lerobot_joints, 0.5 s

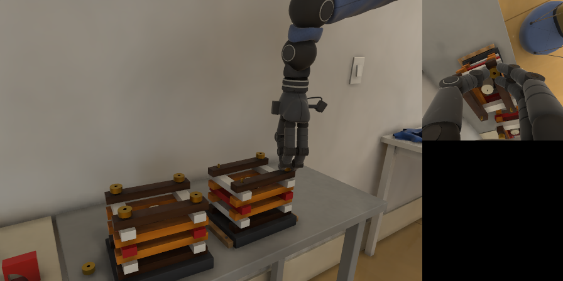R joints 123 50 -124 131 -71 10 29, 579 -277 180, 1 1 -100, -73 68 0, 11, tips 0 -17 175, 15 17 177, -15 16 177. Torso joints 631. Base. Camera 261 379 456, 63 -72 -31, -75 -66 2
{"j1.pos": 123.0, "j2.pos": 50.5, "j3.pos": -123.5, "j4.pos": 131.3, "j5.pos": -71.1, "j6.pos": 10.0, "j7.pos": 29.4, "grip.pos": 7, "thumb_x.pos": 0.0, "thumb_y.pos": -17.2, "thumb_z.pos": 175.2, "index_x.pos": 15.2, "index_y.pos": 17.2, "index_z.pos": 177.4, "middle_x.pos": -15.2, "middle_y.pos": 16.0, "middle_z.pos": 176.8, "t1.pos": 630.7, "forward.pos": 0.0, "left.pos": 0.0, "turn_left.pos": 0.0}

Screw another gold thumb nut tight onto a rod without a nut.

{"j1.pos": 122.1, "j2.pos": 51.2, "j3.pos": -122.7, "j4.pos": 131.5, "j5.pos": -71.8, "j6.pos": 9.7, "j7.pos": 83.1, "grip.pos": 0, "thumb_x.pos": 0.0, "thumb_y.pos": -6.2, "thumb_z.pos": 171.2, "index_x.pos": 15.2, "index_y.pos": 6.3, "index_z.pos": 173.4, "middle_x.pos": -15.2, "middle_y.pos": 5.4, "middle_z.pos": 172.6, "t1.pos": 632.4, "forward.pos": -0.1, "left.pos": 0.0, "turn_left.pos": 0.0}
